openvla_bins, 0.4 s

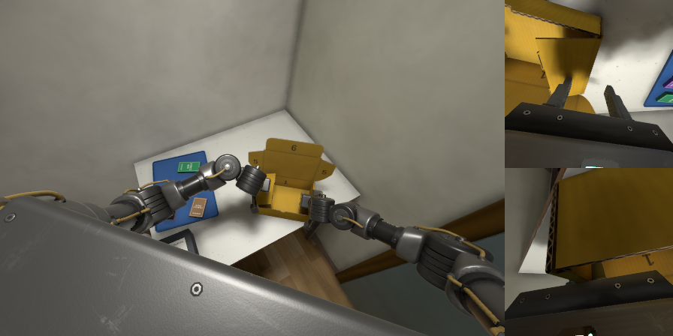R 245 125 881, 11 -3 99, -98 -16 10, 9. L 13 67 826, 8 15 99, -98 -16 10, 61. Base. Head 18 56. Camera 826, 0 -56 -83

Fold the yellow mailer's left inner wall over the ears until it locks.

128 128 128 128 128 128 0 144 130 138 116 126 129 141 128 128 128 128 128
